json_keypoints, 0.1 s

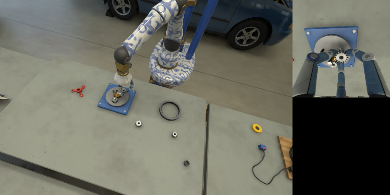R 467 -185 86, -1 -1 -100, 52 86 -1, 30, tips 0 -22 146, 20 12 146, -20 12 146. Base. Camera 937 18 774, -56 -8 -82, -29 95 11
{"arm": {"points": [467.3, -183.8, 205.7, 453.8, -206.1, 85.9, 479.5, -163.5, 85.4], "thumb": [0.0, -22.4, 146.3], "index": [19.9, 11.8, 146.2], "middle": [-20.1, 11.7, 145.9]}, "base": [0.0, 0.0, 0.000]}

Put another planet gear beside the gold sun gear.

{"arm": {"points": [467.3, -183.9, 200.7, 457.6, -200.1, 80.9, 475.7, -169.9, 80.6], "thumb": [0.0, -5.8, 138.8], "index": [0.8, -1.0, 136.1], "middle": [-1.1, 0.2, 135.6]}, "base": [0.3, 0.0, 0.000]}
